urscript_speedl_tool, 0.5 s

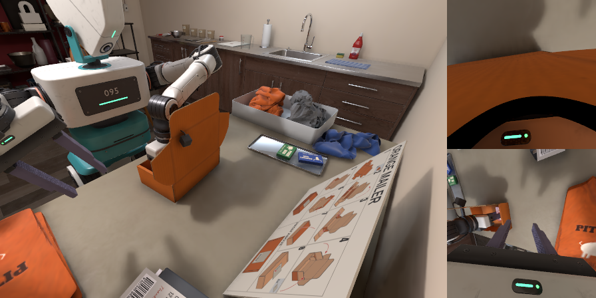R -278 297 313, 26 91 33, -69 42 -59, 60. L -151 478 501, 0 100 0, -55 0 -83, 62. Base. Camera 495, 1 57 82, 100 -2 0

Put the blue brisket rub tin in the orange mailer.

speedl(in_tool([0.000, 0.000, 0.000, 0.00, 0.00, 0.00]), a=5) # right
rq_move(135) # right
speedl(in_tool([0.000, -0.013, -0.143, 0.00, 0.00, 0.00]), a=5) # left
rq_move(132) # left
set_base([0.000, 0.000, 0.000])
